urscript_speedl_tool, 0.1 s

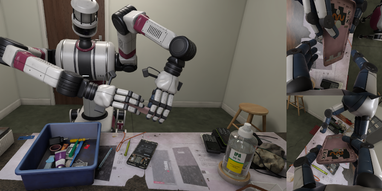R -12 261 580, 93 35 10, 28 -53 -80, 72, tips 0 -42 145, 23 29 146, 0 48 147, -23 29 146. L 52 268 580, -35 94 -5, -11 1 99, 93, tips 0 56 145, 23 -54 147, 0 -54 147, -23 -54 147. Camera 431, 2 35 94, 100 -6 0

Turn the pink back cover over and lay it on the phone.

speedl(in_tool([-0.001, -0.003, 0.002, 0.03, -0.06, -2.08]), a=5) # right
rq_move(140) # right
set_thumb([0.000, 0.017, -0.001]) # right
set_index([0.000, 0.000, 0.000]) # right
set_middle([0.000, -0.021, -0.010]) # right
set_ring([0.000, 0.000, 0.000]) # right
speedl(in_tool([0.000, 0.000, 0.000, 0.00, 0.00, 0.00]), a=5) # left
rq_move(66) # left
set_thumb([0.000, 0.000, 0.000]) # left
set_index([0.000, 0.000, 0.000]) # left
set_middle([0.000, 0.000, 0.000]) # left
set_ring([0.000, 0.000, 0.000]) # left
